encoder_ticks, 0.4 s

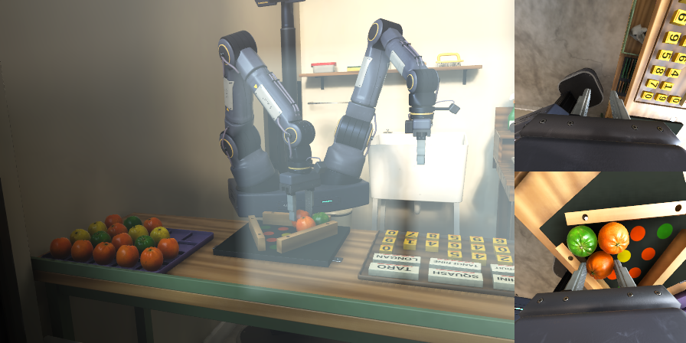R joints -24 36 -6 112 -24 42 11, 405 -91 63, 0 -1 -100, 46 -89 1, 50. L joints -27 7 -32 111 -18 62 65, 375 282 182, 0 0 -100, 88 -47 0, 36. Torso joints 532. Base. Camera 1615 -421 443, -97 17 -20, 18 98 -5
1770,2452,1981,3322,1775,2526,2175,50,1744,2133,1681,3315,1840,2752,2791,36,532,0,0,2048

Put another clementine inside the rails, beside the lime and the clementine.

1773,2449,1981,3325,1776,2520,2173,66,1744,2133,1681,3315,1840,2752,2791,36,532,0,0,2048
